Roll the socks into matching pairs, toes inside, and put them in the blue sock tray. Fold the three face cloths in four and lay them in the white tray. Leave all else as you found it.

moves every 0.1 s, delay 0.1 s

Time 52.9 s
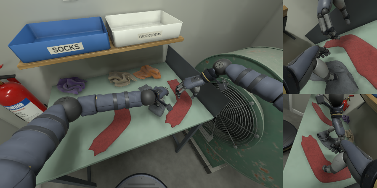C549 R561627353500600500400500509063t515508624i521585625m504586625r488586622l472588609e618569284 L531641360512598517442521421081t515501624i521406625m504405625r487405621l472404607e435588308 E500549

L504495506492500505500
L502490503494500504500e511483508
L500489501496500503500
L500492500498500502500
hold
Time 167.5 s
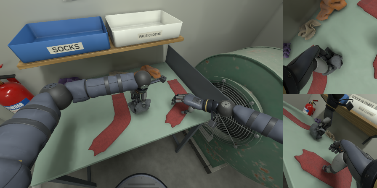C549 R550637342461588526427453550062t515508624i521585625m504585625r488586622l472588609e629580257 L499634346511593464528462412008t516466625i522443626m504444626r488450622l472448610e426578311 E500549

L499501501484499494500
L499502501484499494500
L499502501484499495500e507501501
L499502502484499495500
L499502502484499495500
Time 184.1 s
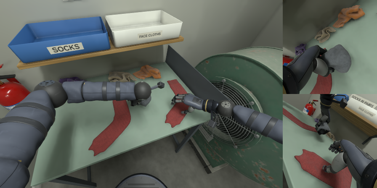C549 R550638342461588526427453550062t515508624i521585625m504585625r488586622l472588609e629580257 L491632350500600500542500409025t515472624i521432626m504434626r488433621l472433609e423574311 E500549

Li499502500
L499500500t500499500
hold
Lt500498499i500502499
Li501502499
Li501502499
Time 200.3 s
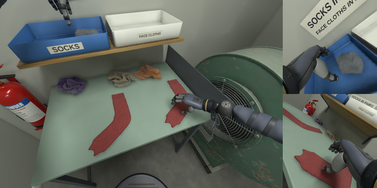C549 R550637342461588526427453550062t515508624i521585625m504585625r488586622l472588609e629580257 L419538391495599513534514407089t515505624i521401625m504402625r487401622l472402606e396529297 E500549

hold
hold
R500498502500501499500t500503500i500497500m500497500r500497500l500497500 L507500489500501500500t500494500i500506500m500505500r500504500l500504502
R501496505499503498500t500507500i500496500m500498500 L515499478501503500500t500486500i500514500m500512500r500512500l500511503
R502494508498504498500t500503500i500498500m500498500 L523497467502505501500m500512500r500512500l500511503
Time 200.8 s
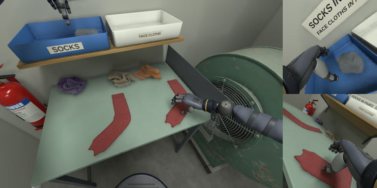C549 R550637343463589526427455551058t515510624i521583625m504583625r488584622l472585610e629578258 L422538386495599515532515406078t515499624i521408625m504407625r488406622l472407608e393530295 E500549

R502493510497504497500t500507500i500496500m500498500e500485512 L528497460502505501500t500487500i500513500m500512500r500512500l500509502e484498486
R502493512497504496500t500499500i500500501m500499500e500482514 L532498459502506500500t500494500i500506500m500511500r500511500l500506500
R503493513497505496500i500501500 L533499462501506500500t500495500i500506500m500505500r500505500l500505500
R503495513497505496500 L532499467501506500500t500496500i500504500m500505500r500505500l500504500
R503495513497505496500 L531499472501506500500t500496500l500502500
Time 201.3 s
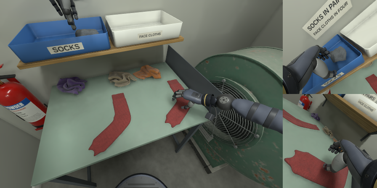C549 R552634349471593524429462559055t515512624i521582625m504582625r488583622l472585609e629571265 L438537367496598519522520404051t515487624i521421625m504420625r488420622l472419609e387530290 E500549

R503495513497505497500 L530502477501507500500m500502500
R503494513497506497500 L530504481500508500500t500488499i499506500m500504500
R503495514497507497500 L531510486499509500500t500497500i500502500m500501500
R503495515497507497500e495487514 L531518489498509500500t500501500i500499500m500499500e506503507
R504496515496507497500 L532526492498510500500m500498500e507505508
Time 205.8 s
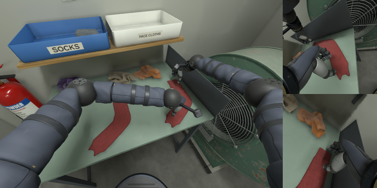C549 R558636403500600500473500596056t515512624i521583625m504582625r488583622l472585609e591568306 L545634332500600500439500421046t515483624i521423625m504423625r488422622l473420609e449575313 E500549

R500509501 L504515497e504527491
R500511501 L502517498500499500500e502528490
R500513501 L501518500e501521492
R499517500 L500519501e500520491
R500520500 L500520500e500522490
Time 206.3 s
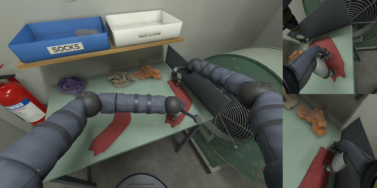C549 R559643403500600500473500596056t515512624i521583625m504582625r488583622l472585609e588572307 L546643331500600500439500420046t515483624i521423625m504423625r488422622l473420609e450588308 E500549

R500518500 L499517499e500517492
R500514499 L499512500
R500506500 L500506500
hold
hold
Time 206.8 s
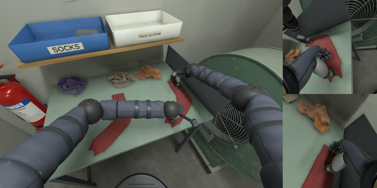C549 R559648403500600500473500596056t515512624i521583625m504582625r488583622l472585609e585575307 L546648332500600500439500420046t515483624i521423625m504423625r488422622l473420609e450593306 E500549

hold
R500499499t500505500i500495500m500495500r500495500l500496500 L500502501t500495500i500504500m500504500r500505500l500505500
R501497498 L501502502
R501497497t500505500i500495500m500495500r500495500l500496500 Li500504500m500504500r500505500l500505500
R502498497t500504500i500495500m500495500r500495500l500496500 L501501501t500496500i500504500m500504500r500505500l500505500
R501502497t500504500i500495500m500495500r500495500l500496500 L501501501i500504500m500504500r500505500l500505500
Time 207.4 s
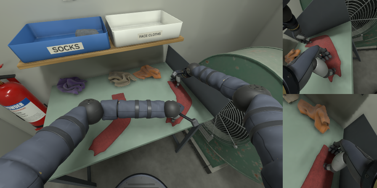C549 R559647402500600500473500596046t515516624i521578625m504577625r488578622l472580610e588574306 L547648332500600500439500420038t515479624i521426625m504427625r488427622l473425609e451592306 E500549

R500504498t500504500m500495500r500494500l500496500 L501502502t500497500i500504500m500504500r500505500l500505500
R500504498t500504500i500496500m500495500r500494500l500496500 L501502502t500496500i500504500m500504500r500505500l500505500
R501502498t500504500i500496500m500495500r500494500l500496500 Li500504500m500504500r500505500l500505500
R501502497t500504500i500496500m500495500r500494500l500496500 L501501502t500496500i500504500m500504500r500505500l500505500
R501502497t500504500i500496500m500495500r500494500l500496500 Lt500496500i500504500m500504500r500505500l500505500
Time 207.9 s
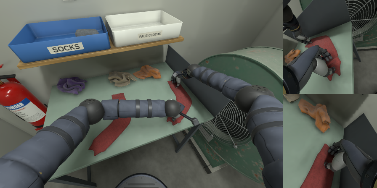C549 R559648401500600500473500596032t515522624i521570625m504568625r488568622l472573610e589575306 L547648333500600500439500420027t515475624i521433625m504433625r488436622l472434609e452592306 E500549

R501502498t500504500i500496500m500495500r500494500l500495500 L501502502t500496500i500504500m500504500r500505500l500505500
R501502498t500504500i500496500m500495500r500494500l500495500 L501502502t500496500i500504500m500504500r500505500l500505500
R500502498t500505500i500496500m500495500r500494500l500494500 L501502502t500496500i500504500m500504500r500505500l500505500
R501502498t500505500i500496500m500495500r500494500l500494500 L501502502t500496500i500504500m500504500r500505500l500505500
R501502497t500505500i500496500m500495500r500494500l501494500 L501502502t500495500i500504500m500504500r500505500l500505500
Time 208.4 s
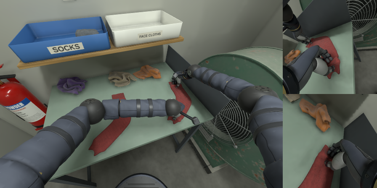C549 R559648400500600500473500596021t515527624i521565625m504562625r488560622l472566610e591574305 L548648334500600500439500420017t515470624i521438625m504439625r488443622l472441609e452592306 E500549

R501502497t500505500i500496500m500495500r500494500l501494500 L501502502t500495500i500504500m500504500r500505500l500505500
R501502497t500505500i500496500m500495500r500494499l500494500 Lt500495500i500504500m500504500r500506500l500505500
R501502498t500505500i500496500m500495500r500494499l500494500 Lt500495500i500504500m500504500r500506500l500505500
R501502498t500505500i500496500m500495500r500494500l500494500 Lt500495500i500504500m500504500l501505500
R501502498t500506500i500496500m500495500l500494500 L500502500t500494500i500505500m500504500
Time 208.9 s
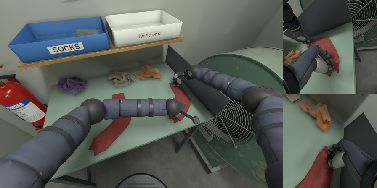C549 R560648398500600500473500596007t515534625i521558625m504554625r488550622l472556610e593574304 L548648335500600500439500420005t515464625i521444625m504445625r487452622l472449609e453592306 E500549

Rt500506500i500496500m500495500l500494500 Lt500494500i500505500m500504500
Rt500506500i500495500m500495500l500495499 Lt500492500i500506500m500505500
Rt500507499i500495500m500495499 Lt500496499i500507499m500505500
Rt500509499i500495500m500496499 Li500508498m500506499
Rt499504499i500494499 Lt501488496m500504498
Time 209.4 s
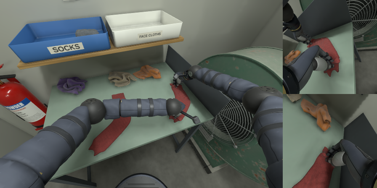C549 R560648398500600500473500596000t516537626i521554626m504550626r488547622l472549609e593574304 L549647335500600500439500420001t514463626i522447626m504447627r488453622l473451609e453592306 E500549

Ri500493498m500498499 Lt503472490i498513495m500506496
Rt501519493i499490496m500494497 Lt505458481i497519491m501509494
Rt503533485i499484493m501490495 Lt506455477i497522489m501511494
Rt505543477i498478489m501488493
Ri496478489
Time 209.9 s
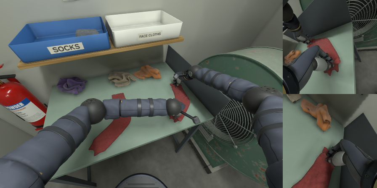C549 R560648398500600500473500596000t516539625i526551626m505548626r488547622l472549609e593574304 L549648335500600500439500420000t515461626i522447626m504448626r488453622l473451609e453592306 E500549

Ri493481490
Ri495479489m499488493
Ri496478489
hold
hold
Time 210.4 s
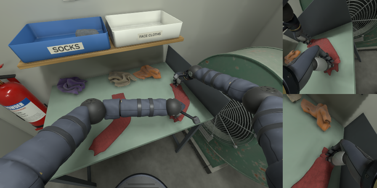C549 R560648398500600500473500596000t516541625i523553626m503548625r488547622l472549609e593574304 L549648335500600500439500420000t515461626i522447626m504448626r488453622l473451609e453592306 E500549

R500499500e501495501 L500499501
R500493500 L500493501
R501485501 L500485501
R500478500 L499478500
R499474500 L499474499
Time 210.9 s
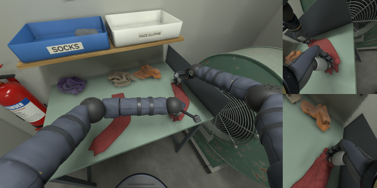C549 R560643397500600500473500596000t516541625i523553626m502548625r488547622l472549609e595569303 L548643334500600500440500420000t515460626i522446627m504448625r488453622l473451609e452589307 E500549

R499474500 L499474499
R499475500 L499475499e499486506
R497476499 L497476499e497486506
R495476498 L495476498e495486506
R492476497 L492476496e493489505
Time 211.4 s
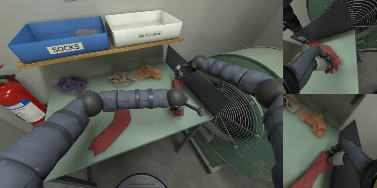C549 R559629397500600500473500596000t516541625i523553626m502548625r488547622l472549609e598563303 L547629334500600500440500420000t515460626i522446627m504448625r488453622l473451609e451583310 E500549

R490476496 L490477496
R488477496 L488477496
R489481496 L489480496
R491485497 L491486497
R495491498 L495492498
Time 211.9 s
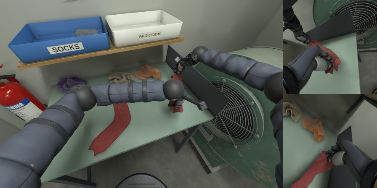C549 R554619395500600500473500596000t516541625i523553626m502548625r488547622l472549609e599558303 L542619332500600500440500420000t515460626i522446627m504448625r488453622l473451609e446579312 E500549

L498497499
hold
hold
hold
hold
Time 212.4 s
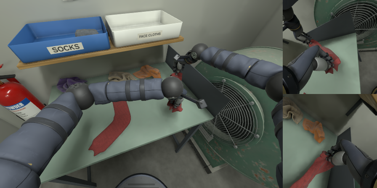C549 R553617395500600500473500596000t516541625i523553626m502548625r488547622l472549609e599557303 L541617332500600500440500420000t515460626i522446627m504448625r488453622l473451609e445578312 E500549

hold
B500500504
B500500517
R498500500e499497501 B500500536
Re498496502 B500500551
R495499501 L497499501 B500500555
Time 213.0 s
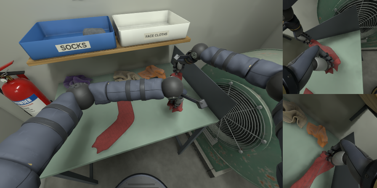C549 R553617395500600500473500596000t516541625i523553626m502548625r488547622l472549609e598556303 L541617332500600500440500420000t515460626i522446627m504448626r488453622l473451609e445578312 E500549

B500500549
R501500499 L500500499 B500500533
L502500498 B500500514
R505500499 L503500498
hold
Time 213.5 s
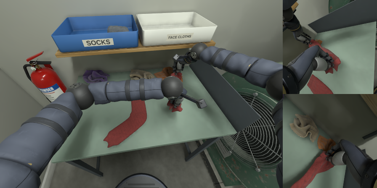C549 R553617395500600500473500596000t516541625i523553626m502548625r488547622l472549609e599556303 L541617332500600500439500420000t515460626i522446627m504448626r488453622l473451609e445578312 E500549

hold
hold
hold
hold
hold
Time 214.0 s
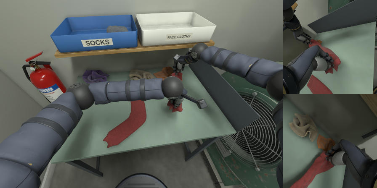C549 R553617395500600500473500596000t516541625i523553626m502548625r488547622l472549609e599556303 L541617332500600500439500420000t515460626i522446627m504448626r488453622l473451609e445578312 E500549

R493500492 L490500493
R483500484500501500500 L479500486500501500500
R474499477500502500500 L468500479500502500500
R470499473500503500500 L463500476500503500500
R469500473 L461500475500503500500
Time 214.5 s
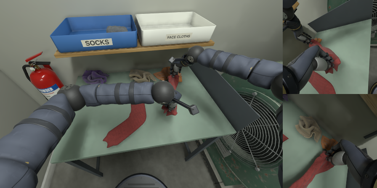C549 R544617386500600500475500597000t516541625i523553626m502548625r488547622l472549609e601555302 L530617324500600501437501422000t515460626i522446627m504448626r488453622l473451609e434580311 E500549

R470501475500502500500 L463501477499503500500e463502493
R471501476500502500500 L465501479e465499493
R471501478500503500500e493497505 L466501481500502501500
R473502480e492496505 L467502482500503501500
R474501482499502500500 L469502483499503500500
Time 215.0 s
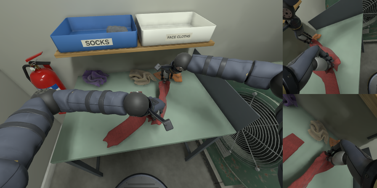C549 R527618373500600500480500598000t516541625i523553626m502548625r488547622l472549609e598553303 L509618312500600500433500425000t515460626i522446627m504448625r488453622l473451609e414581306 E500549

R475502483499502500500 L471502485499503500500
R477502485500503500500 L473502487500503500500
R478503486500503500500 L474503488500503500500
R479502488500502500500 L475503489500503501500
R479503490500502500500 L477503491500502501500
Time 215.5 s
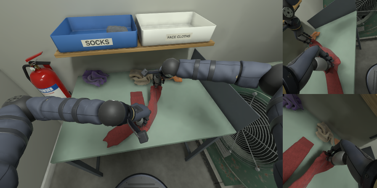C549 R515619366500600500484500599000t516541625i523553626m502548625r488547622l472549609e592554307 L495619305500600501430500429000t515460626i522446627m504448625r488453622l473451609e399581298 E500549

R481504491500502500500 L479504492499502500500
R482504492500502500500e485500507 L480504493499503500500
R483504493500503500500 L481504494500503500500
R484504495500503500500 L482505495500503500500
R485507496500502500500 L484507497
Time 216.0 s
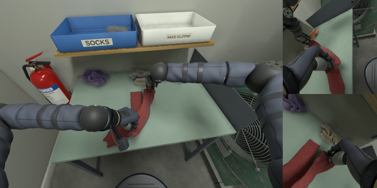C549 R507621362500600500488500599000t516541625i523553626m502548625r488547622l472549609e585556310 L486621302500600500427500432000t515460626i522446627m504449625r488453622l473451609e386579289 E500549

R487513499 L486513499500502500500
R488521501500501500500 L488521501e486501484
R487526503 L487526503
R485528505 L485528505
R483527505 L482526506
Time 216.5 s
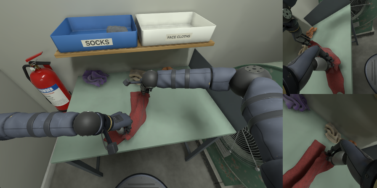C549 R498634363500600500490500599000t516541625i523553626m502548625r488547622l472549609e576563312 L477634303500600500425500434000t515460626i522446627m504449625r488453622l473451609e379580280 E500549

R480524506e476514504 L480524506
R478521506e473512504 L478522506
R478519506e473512503 L478520506
R483516505 L482516504
R489511503 L488511503
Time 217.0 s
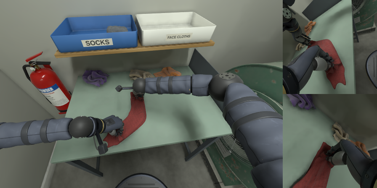C549 R489643366500600500490500599000t516541625i523553626m502548625r488547622l472549609e564570314 L468643306500600500425500434000t515460626i522446627m504449625r488453622l473451609e373579270 E500549

R495505502 L494506502
R498502500
hold
hold
R502502500 L502502499
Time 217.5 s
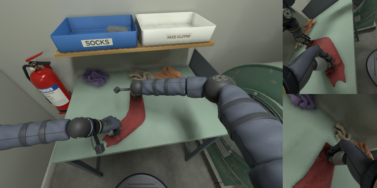C549 R487645366500600500490500599000t516542625i523553626m502548625r488547622l472549609e562571314 L466645306500600500425500433000t515460626i522446627m504449625r488453622l473451609e372579269 E500549

R504504501 L503504499
R504505501 L503505499
R504504501 L502504500
hold
hold
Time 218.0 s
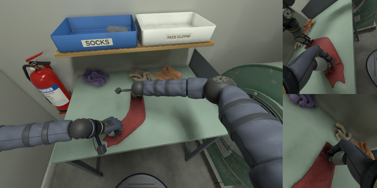C549 R489647367500600500490500599000t516542625i523553626m502548625r488547622l472549609e563572314 L467647306500600500425500433000t515460626i522446627m504449625r488453622l473451609e372580270 E500549

L500501500
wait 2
R500501501t504535481i497480491m503491495r499502500l500502501 L499501499t504462480i497522490m501508495r500498500l499498500
R500501503t501514493i498496497m502506500r498515503l497510502 L498501498t502484492i499502498m500495498r500492500l497488502
R500501503t500486500i499516500m500518501r498529502l499525502 L498501498t500513499i499485500m500480500r498473502l498475501
R500501503t498473500i500521499m499528500r499526499l500525500 L498501498t500524500i499479500m499475501r499473501l500473500
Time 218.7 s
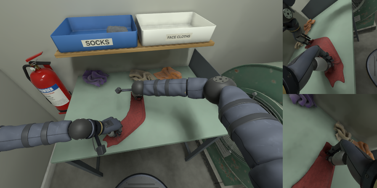C549 R489647368500600500490500599000t517542623i521558626m505554625r486561624l470559611e563572314 L466647306500600500425500433001t515458624i522442627m504442624r487443622l470440611e372580269 E500549

R499501503t498469500i499521499m499526500r501515498 L498501498t500531500i499480499m500478501r501482500l502480498
R499500503t499477499i500517498m500517498r502508498l502508499 L498501498t500520500i499480497r501492498
R499500503t500486499i500511499m500511499l501506499 L498500498t500507499i499485496m500494499r501495499l501496499
R500500503t500496500i500505500m500505500 L498500498m500497500r500496499
R500500503t500503501i500499501m500500501 L498500498t500499500i500499500m500498500
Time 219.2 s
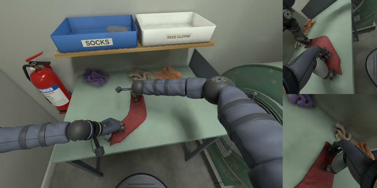C549 R489647369500600500490500599057t515510624i521582625m504582625r488579622l472580609e562572314 L465647305500600500425500433054t515486624i520414623m504419625r487421622l472420609e371579267 E500549

R500500503t500510500m500499500r500497500l500498500 L498500498i501505502m500501500
R499500502t501518499i500492500m500496500 L498500498t500495500i501505502m500501500r500503500l500502500
R500500502t502524496i500489499m500495499 L498500498t500490499i500506501m500502500
R500500503m500494499r500497500l500498500 L498500498t501485498i500507501m500503500
R500500503t500509498i500494499m500495500r500495500l500495500 L498500498t500487498i500506500m500504500l500502500
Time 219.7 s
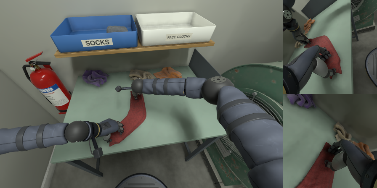C549 R488647371500600500490500599025t516534621i521571625m504576624r488576622l472578609e561572314 L464647304500600500425500433041t516477623i521422625m504421625r487424622l472421609e370579266 E500549

R500500503t499499501m500496501r500494500l500493500 L498500498t500494499m500504500r500503500l500503500
R500500503t499495502i500499500r500494500 L498500498t500499501i500502500m500504500r500504500l500505500
R500500503t499494502i500500501l500496500 L498500498t500503501r500504500
R500500502m500499500r500497500l500497500 L498500499r500503500l500503500
R500500501t500497501r500498500 Lm500502500r500503500l500503500
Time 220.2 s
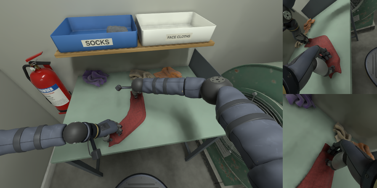C549 R488647372500600500490500599025t515530623i521569625m504572625r488568622l472570609e560572314 L463647303500600500425500433032t516472623i521425625m504425625r488429622l472427609e369578265 E500549

Rt500498501r500498500l501498500 Lt500502501
Rt500498501 Lm500501500
Rr500499500 Lt500502501
Rr500499500l500499500 L500500499r500501500l500501500
Rm500499500 Lm500501500
Rt500499500
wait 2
R500488500t500498500i500502500m500501500r500501500l500501500 L500497500i500501500
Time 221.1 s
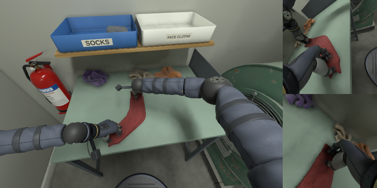C549 R488647372500600500490500599027t515528624i521569625m504570625r488566622l473568609e560572314 L463647302500600500425500433034t515475624i521426625m504427625r488431621l472429609e369578265 E500549

R500475500t500492501i500506501m500506501r500508500l500507500e505482503 L500493500t500502500r500498500l500498500
R501470499501498500500t500486500i500511500m500510500r500511500l500514500 L500491500t500503500i500502500r500497500l500496500
R503473497503495501500t500486500i500511500m500511500r500511500l501513500 L500491500t500504500r500496500
R510480489505492502500m500507500r500511500l500509499 L499493499
R518487481507488502500l500505499 L499495499
